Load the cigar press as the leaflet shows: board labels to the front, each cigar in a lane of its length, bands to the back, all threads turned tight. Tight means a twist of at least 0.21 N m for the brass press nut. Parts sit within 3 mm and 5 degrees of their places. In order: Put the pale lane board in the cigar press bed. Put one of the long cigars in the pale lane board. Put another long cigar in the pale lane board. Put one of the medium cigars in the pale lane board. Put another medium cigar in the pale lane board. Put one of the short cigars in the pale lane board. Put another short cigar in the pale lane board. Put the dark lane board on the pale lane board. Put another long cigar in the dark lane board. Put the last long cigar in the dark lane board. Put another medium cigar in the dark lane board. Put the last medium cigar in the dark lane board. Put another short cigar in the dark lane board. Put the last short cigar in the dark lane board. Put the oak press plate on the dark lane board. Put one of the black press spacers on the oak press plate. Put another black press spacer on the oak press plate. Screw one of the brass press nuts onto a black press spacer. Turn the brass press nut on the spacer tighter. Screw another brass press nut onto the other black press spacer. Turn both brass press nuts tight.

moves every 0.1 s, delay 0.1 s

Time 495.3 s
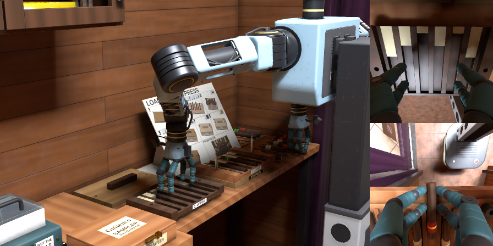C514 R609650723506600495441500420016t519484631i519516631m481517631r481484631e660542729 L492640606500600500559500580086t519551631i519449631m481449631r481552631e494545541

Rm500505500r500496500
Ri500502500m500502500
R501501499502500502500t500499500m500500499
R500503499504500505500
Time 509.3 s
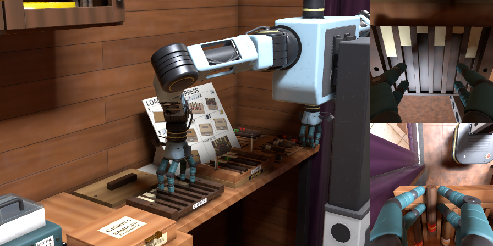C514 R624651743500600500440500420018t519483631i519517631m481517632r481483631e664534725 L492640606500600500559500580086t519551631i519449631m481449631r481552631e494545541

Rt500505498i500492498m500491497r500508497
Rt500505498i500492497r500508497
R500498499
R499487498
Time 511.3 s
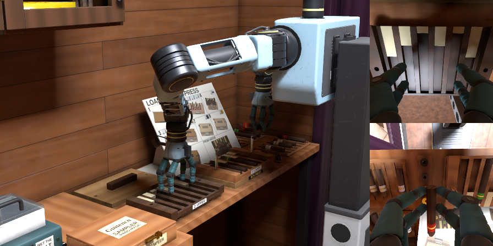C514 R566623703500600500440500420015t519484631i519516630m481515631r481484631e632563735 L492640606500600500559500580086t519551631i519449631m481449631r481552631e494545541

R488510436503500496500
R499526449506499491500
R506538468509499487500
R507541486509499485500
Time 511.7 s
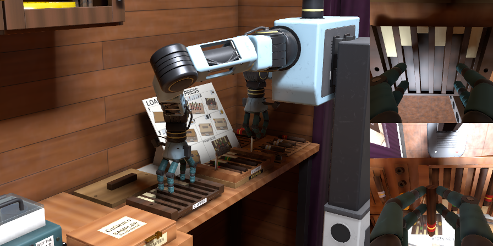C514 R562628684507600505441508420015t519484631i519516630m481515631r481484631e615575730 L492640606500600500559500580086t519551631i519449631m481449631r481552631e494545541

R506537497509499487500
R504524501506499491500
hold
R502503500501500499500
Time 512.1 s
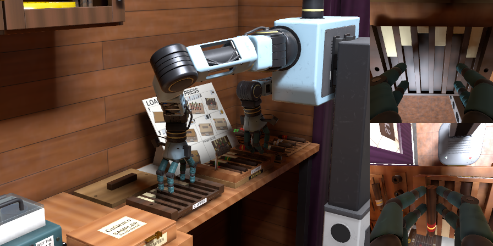C514 R564639682521597514444524421015t519484631i519516630m481515631r481484631e609580725 L492640606500600500559500580086t519551631i519449631m481449631r481552631e494545541

hold
hold
hold
hold
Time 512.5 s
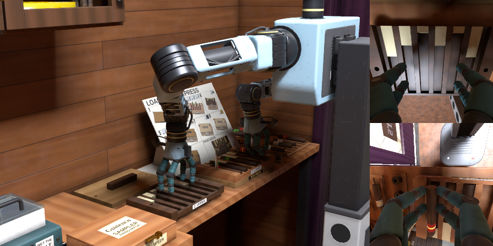C514 R564639682521597515444524421015t519484631i519516630m481515631r481484631e609580725 L492640606500600500559500580086t519551631i519449631m481449631r481552631e494545541

R501500501
hold
R502500501
hold
hold
R501500500
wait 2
R501503499
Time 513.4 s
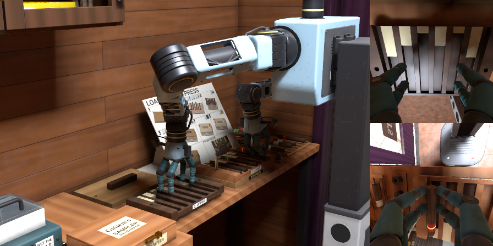C514 R564639683521597515444524421015t519484631i519516630m481515631r481484631e609580725 L492640606500600500559500580086t519551631i519449631m481449631r481552631e494545541

R501507497
R501510497
R501509498
R501506500
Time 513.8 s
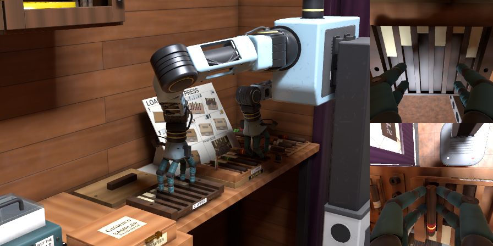C514 R564642682522597515444525421015t519484631i519516630m481515631r481484631e609581724 L492640606500600500559500580086t519551631i519449631m481449631r481552631e494545541

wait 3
Rt500503499i500495498m500494498r500506498
Rt500501500i500498500m500498500r500502500
Rt500499500i500501500m500501500r500499500
Rt500497500i500503500m500503500r500497500
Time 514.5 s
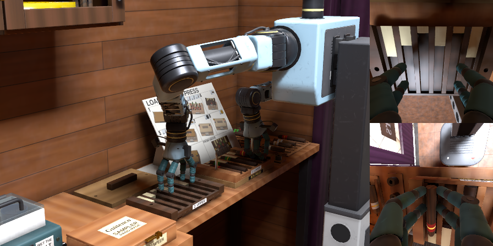C514 R564643682521597515444524421016t519484631i519516631m481516631r481484631e609581724 L492640606500600500559500580086t519551631i519449631m481449631r481552631e494545541

Rt500497500i500503500m500503500r500497500
hold
Rm500502500r500498500
Rt500499500m500502500
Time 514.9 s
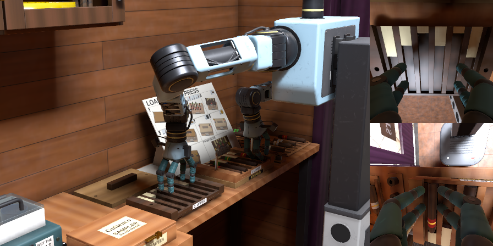C514 R564643682521597515444524421022t519481631i519519631m481519631r481480631e609581724 L492640606500600500559500580086t519551631i519449631m481449631r481552631e494545541

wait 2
R501498500
R501491500
R501484500
R501478500i500501500
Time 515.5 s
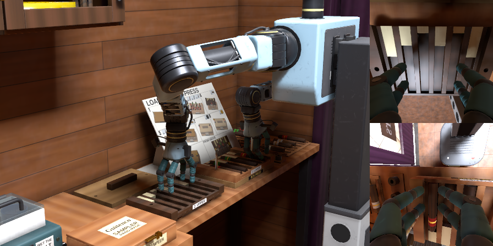C514 R564640682521597515444524421023t519480631i519519631m481520631r481480631e609581725 L492640606500600500559500580086t519551631i519449631m481449631r481552631e494545541

R502478500t500499500e494489507
R502484500
hold
R501497500
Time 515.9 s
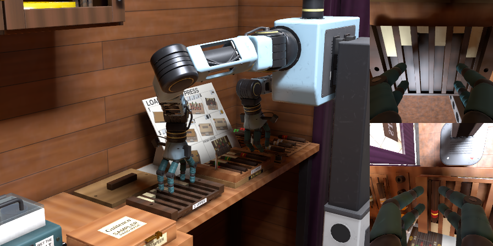C514 R564635682521597515444524421025t519479631i519520631m481520631r481480631e608578727 L492640606500600500559500580086t519551631i519449631m481449631r481552631e494545541

hold
hold
hold
R502485501500503501500t500488500i500512500m500512500r500488500e497488507
R505472505501508502500t500476500i500524500m500524500r500476500e497476514
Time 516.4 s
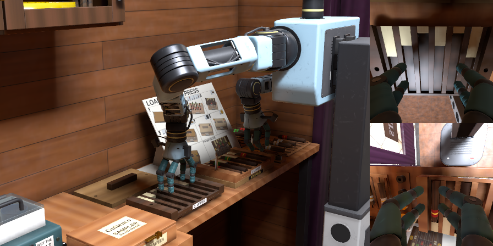C514 R564634682521597514443524421030t519477631i519522631m481522631r481478631e607577727 L492640606500600500559500580086t519551631i519449631m481449631r481552631e494545541

R512466516503520505500t500467500i500534500m500534500r500466500e512467522
R520471530504532507500t500471500i500532500m500532500r500468500
R521481545504541509500m500521499
R520492555504544510500r500489499
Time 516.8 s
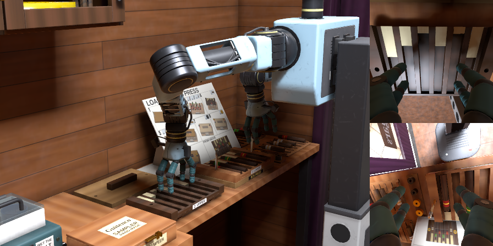C514 R568624690518598512421522442101t519441632i519558632m481558632r481442632e615567734 L492641605500600500559500580086t519551631i519449631m481449631r481552631e494545541

R523502562504545509500
R530510563504544508500
R541516561504540507500
R548520564505538506500
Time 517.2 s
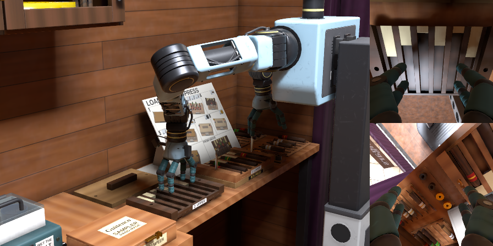C514 R576625708512599508402513487112t519439631i519568629m481561631r481439631e638557736 L492640604500600500559500581086t519551631i519449631m481448631r481552631e494545541

R549527565503536505500i500493503
R543524565502534505500i500497501
R538522565502533505500
R535521564501532505500
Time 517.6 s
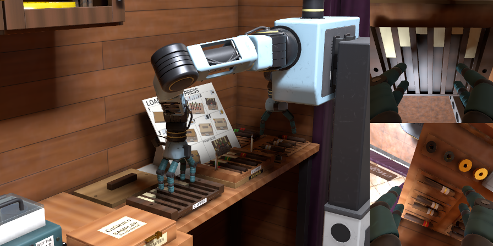C514 R590634731509599505404508527107t519439631i519562631m481561631r481438631e654546732 L492640606500600500559500580086t519551631i519449631m481449631r481552631e494545541

R532521562501530505500
R529522558501527504500
R523522547501520503500
R517521533501512502500
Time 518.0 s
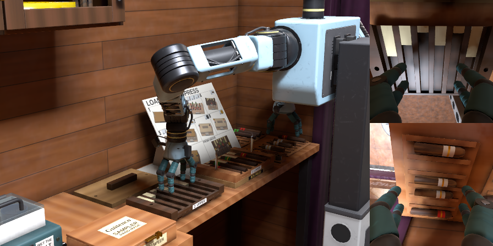C514 R600642750506600502417503556106t519439631i519561631m481561631r481438631e657544731 L492640606500600500559500580086t519551631i519449631m481449631r481552631e494545541

R510515517
hold
R502502500
hold
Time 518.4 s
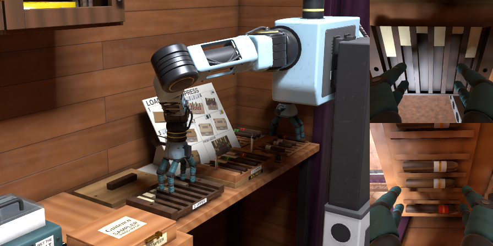C514 R602645755505600503420502559106t519439631i519561631m481561631r481438631e656545731 L492640606500600500559500580086t519551631i519449631m481449631r481552631e494545541

hold
hold
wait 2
R500499498
hold
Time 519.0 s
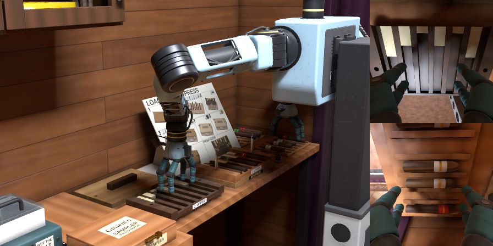C514 R602646755505600503420502559106t519439631i519561631m481561631r481438631e656545731 L492640606500600500559500580086t519551631i519449631m481449631r481552631e494545541

R500499498
hold
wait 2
R500506499
R500511499500501499500
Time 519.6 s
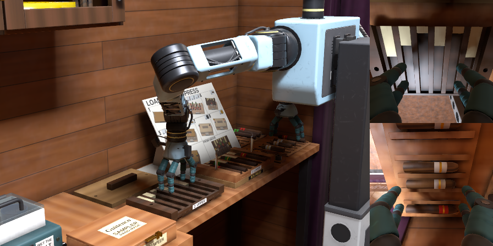C514 R602645755505600503420502559106t519439631i519561631m481561631r481438631e656545731 L492640606500600500559500580086t519551631i519449631m481449631r481552631e494545541

R500515499
R500515499
R501510499500500500500
hold
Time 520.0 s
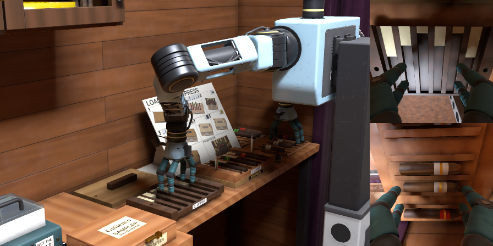C514 R602650755506600503420503560106t519439631i519561631m481561631r481438631e654548732 L492640606500600500559500580086t519551631i519449631m481449631r481552631e494545541

hold
hold
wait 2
Rt500504500i500496500m500496500r500504500
hold
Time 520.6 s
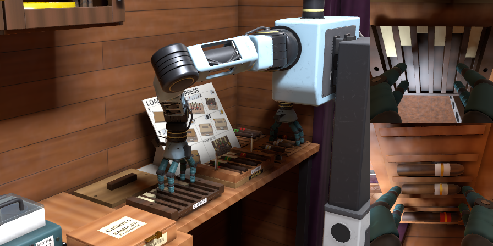C514 R602651755506600503420503560106t519439631i519561631m481561631r481439631e654548732 L492640606500600500559500580086t519551631i519449631m481449631r481552631e494545541

Rt500504500i500496500m500496500r500504500
Rt500504500i500496500m500496500r500504500
Rt500501500i500499500m500499500r500501500
Rt500504501i500493502m500494502r500506502
Rt500505501i500491502m500493501r500507501
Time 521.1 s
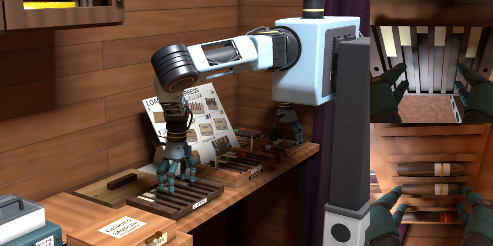C514 R602651755506600503420503560098t519443631i519558631m481555632r481444632e654548732 L492640606500600500559500580086t519551631i519449631m481449631r481552631e494545541

Rt500506501i500490502m500492501r500508501
R500493498
R499481497i500490501
R493470487501500500500
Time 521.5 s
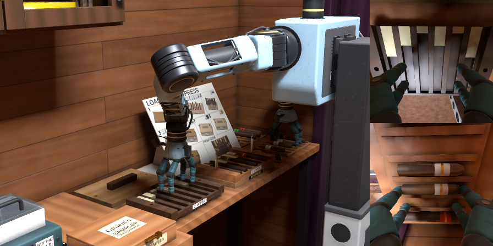C514 R602650755506600503420503560096t519444631i519557632m481548633r481452633e655547731 L492640606500600500559500580086t519551631i519449631m481449631r481552631e494545541

R484465472502500499500
R475465456504500497500
R469468446504500496500
R466470442505500496500
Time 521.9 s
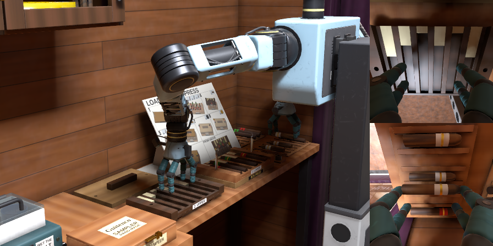C514 R597639745507600505420503560096t519444631i519556631m481547633r481452633e656544731 L492640606500600500559500580086t519551631i519449631m481449631r481552631e494545541

R464472441505499496500
R463472440505499496500
R462472441505500496500e459531513
R460473442505500496500e446535512
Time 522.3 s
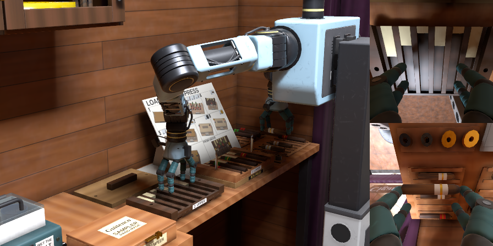C514 R585630726512599511420503559096t519444631i519556631m481547633r481452633e648552734 L492640606500600500559500580086t519551631i519449631m481449631r481552631e494545541

R459476443505500496500e436537509
R460480441505499496500e428539503
R463486437505500496500e422535497
R464492436505500497500e415524492
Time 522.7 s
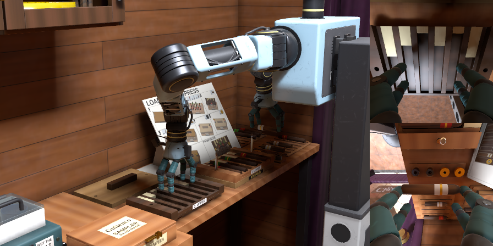C514 R572622707516597517420503560096t519444631i519556631m481547633r481452633e626564736 L492640606500600500559500580086t519551631i519449631m481449631r481552631e494545541

R462499437504500497500e411511487
R460508440504499498500e410500481
R459517443503499498500e415494474
R462527448503500500500e427496468
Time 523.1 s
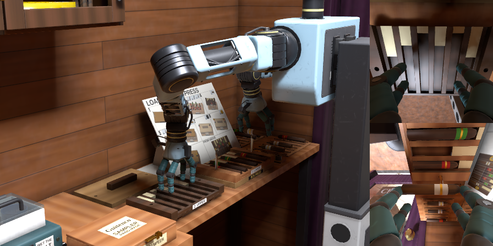C514 R559623687519595523420502560096t519444631i519556631m481547633r481452633e597567729 L492640606500600500559500580086t519551631i519449631m481449631r481552631e494545541

R465535453e443505464
R473538462501500502500
R482537474
R491528485
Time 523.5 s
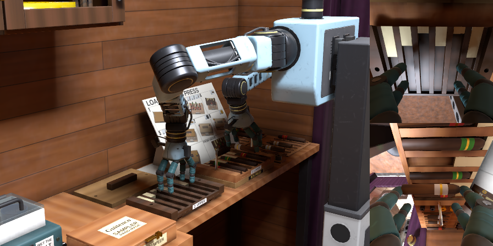C514 R548634672520594526420501560096t519444631i519556631m481547633r481452633e580569718 L492641605500600500559500580086t519551631i519449631m481449631r481552631e494545541

R497517494
hold
R501503500
R501501500499500501500
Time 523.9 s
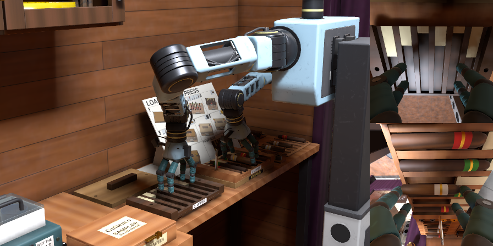C514 R546639669519595526420500560096t519444631i519556631m481547633r481452633e580571716 L492640606500600500559500580086t519551631i519449631m481449631r481552631e494545541

hold
hold
R502504500
R502508500500501500500
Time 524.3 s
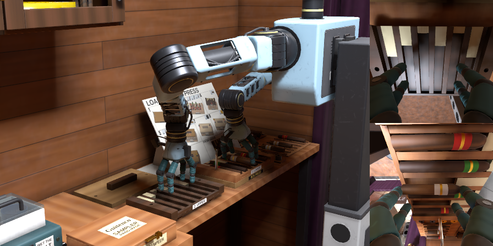C514 R546640669519595525420500560096t519444631i519556631m481547633r481452633e580571716 L492640605500600500559500580086t519551631i519449631m481449631r481552631e494545541

R502510500
R501509500
R501506500
hold
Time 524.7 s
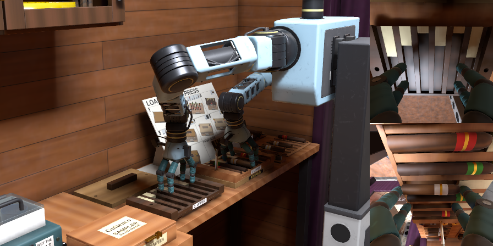C514 R546643669519595525420500560096t519444631i519556631m481547633r481452633e580573715 L492640606500600500559500580086t519551631i519449631m481449631r481552631e494545541

hold
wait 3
R502500500
R503500501
hold
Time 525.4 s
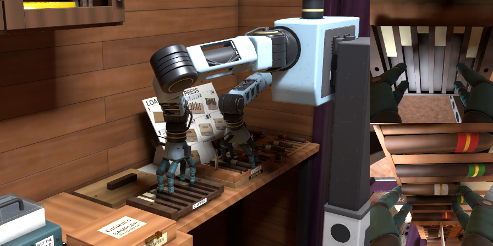C514 R546643669519595525420500560096t519444631i519557631m481547633r481452633e580573715 L492640606500600500559500580086t519551631i519449631m481449631r481552631e494545541

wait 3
Rt500503500i500495501
Rt500501500i500501500
Rt500498500i500502500m500502500r500498500
Rt500496500i500504500m500505500r500495500
R501499500t500489499i500510499m500516500r500486500
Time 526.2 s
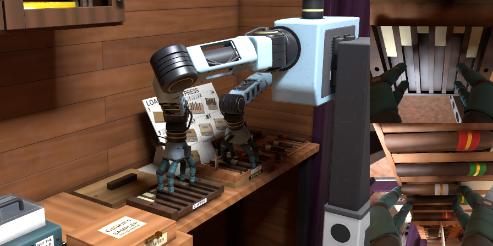C514 R547643669519595525420500560100t519443631i519559631m481548633r481452633e581573715 L492640606500600500559500580086t519551631i519449631m481449631r481552631e494545541

Rt500490499m500519498r500483498
Ri500506499r500486497
hold
Rm500503498r500496498
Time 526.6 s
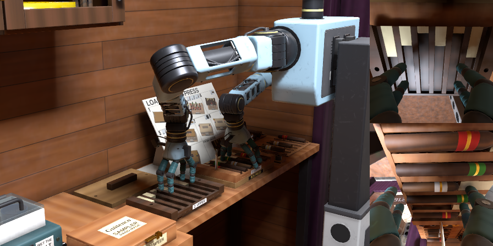C514 R547643669519595525420500560112t519432630i519568630m481566632r481435631e581573715 L492640606500600500559500580086t519551631i519449631m481449631r481552631e494545541

hold
Rm500501499
Rr500499500
R501495500
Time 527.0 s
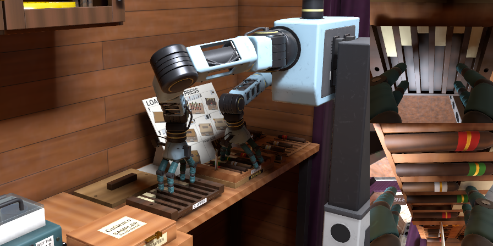C514 R547643669519595525420500560112t519432630i519568630m481567630r481433630e581573715 L492640606500600500559500580086t519551631i519449631m481449631r481552631e494545541

R501487500
R501480500
R502477501
R502480501
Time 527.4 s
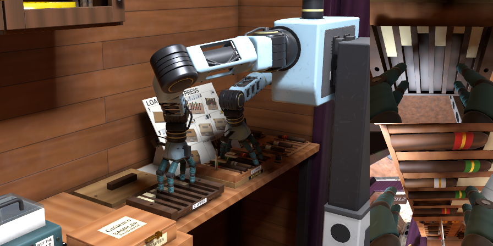C514 R547638669519595525420500560112t519432630i519568630m481568630r481432630e580571716 L492640605500600500559500580086t519551631i519449631m481449631r481552631e494545541

hold
hold
hold
hold
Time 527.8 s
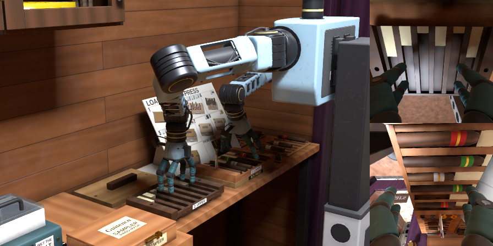C514 R547635669519595525420500560112t519432630i519568630m481568630r481432630e580570717 L492640606500600500559500580086t519551631i519449631m481449631r481552631e494545541

R509506510499500501500t500506501i500496501m500496501r500505501
R518512522497500502500
R532513540496500503500i500496501m500496501e543492534
R543509554495500503500t500504501i500492502m500493502r500507502e560483543
R550503564495500503500t500511503i500482504m500482504r500517504
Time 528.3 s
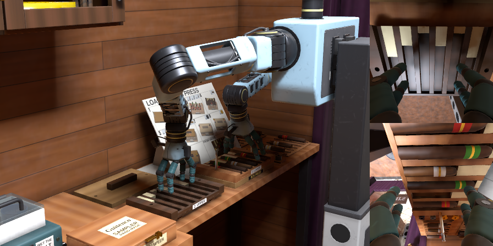C514 R552638677517596522420500560110t519438631i519564631m481564631r481437631e592568726 L492641605500600500559500580086t519551631i519449631m481449631r481552631e494545541

R553501567495500503500t500504501i500494502m500494502r500506502
R552500568495500503500t500497499i500504499m500503499r500496499
R550501569495500503500m500508497r500492497
R548502571495501503500i500506498
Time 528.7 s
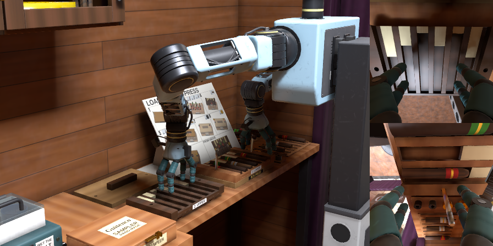C514 R569639699513598516420501560101t519441632i519558633m481557633r481443633e621559737 L492640606500600500559500580086t519551631i519449631m481449631r481552631e494545541

R546503573495501503500
R545503573494500503500
R544504573494500503500
R542505571495500503500
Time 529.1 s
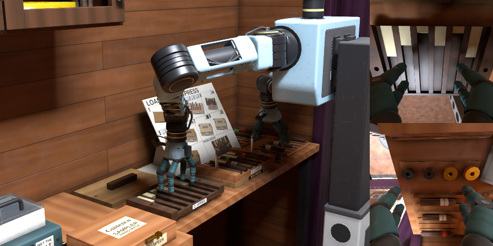C514 R583640723509599508420502560107t519439631i519562631m481561631r481439631e646549735 L492640606500600500559500580086t519551631i519449631m481449631r481552631e494545541

R539506567496500504500
R532510553497500503500
R524514537
R513512520
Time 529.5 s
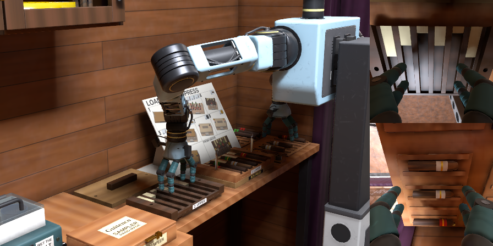C514 R595643744506600503420503560107t519439631i519562631m481561631r481439631e654545732 L492640606500600500559500580086t519551631i519449631m481449631r481552631e494545541

R506507509
hold
hold
hold
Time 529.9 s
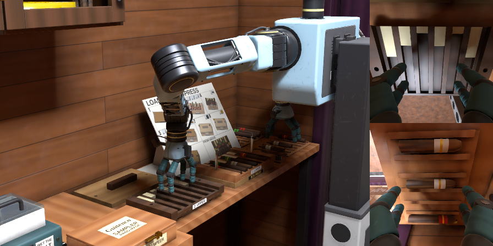C514 R597646748506600503420503560107t519439631i519562631m481561631r481439631e654545732 L492640606500600500559500580086t519551631i519449631m481449631r481552631e494545541

hold
hold
R499499498
hold
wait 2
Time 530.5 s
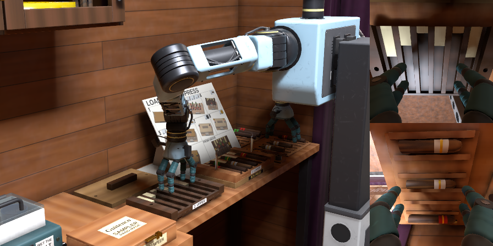C514 R597646748506600503420503560107t519439631i519562631m481561631r481439631e654546732 L492640606500600500559500580086t519551631i519449631m481449631r481552631e494545541

hold
R501505499
R501511499499499500500
R501515499
R501515500
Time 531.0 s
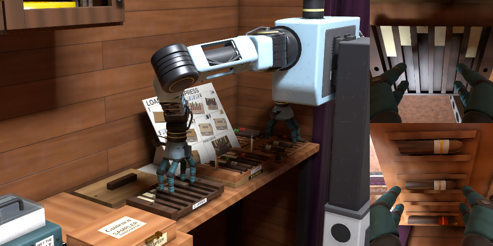C514 R596648748506600502420503559107t519439631i519562631m481561631r481439631e653547733 L492640606500600500559500580086t519551631i519449631m481449631r481552631e494545541

R501510499
hold
hold
hold
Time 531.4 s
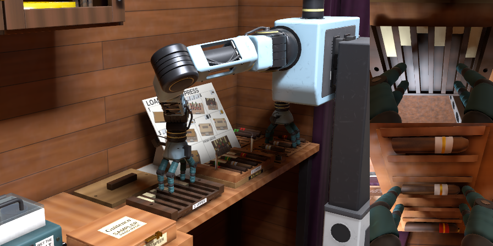C514 R597651748506600502419503559107t519439631i519562631m481561631r481439631e651548733 L492640606500600500559500580086t519551631i519449631m481449631r481552631e494545541

Rt500505500i500496500m500494500r500506500
hold
Rt500504500i500496500m500495500r500505500
Rt500503500i500496500m500497500r500503500
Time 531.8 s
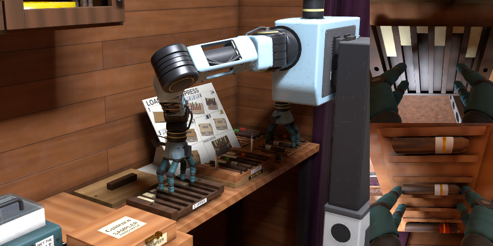C514 R597651748506600502419503559099t519443631i519558631m481556631r481445631e651548733 L492640606500600500559500580086t519551631i519449631m481449631r481552631e494545541

Rt500501501i500498501m500497501r500503501
Rt500505501i500493502m500492502r500508502
R500498499t500506501i500491502m500491501r500509501
R500488499m500493501r500507501
R498477495501500500500i500491501m500495500r500505500
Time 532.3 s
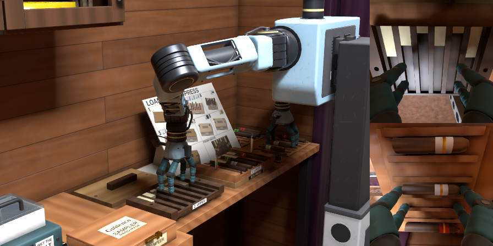C514 R597651748506600502419503559097t519445632i519557632m481548632r481452632e652547733 L492640606500600500559500580086t519551631i519449631m481449631r481552631e494545541

R491467483502500499500
R483464467503500498500t500505501
R476464455505500497500
R471467448505500496500
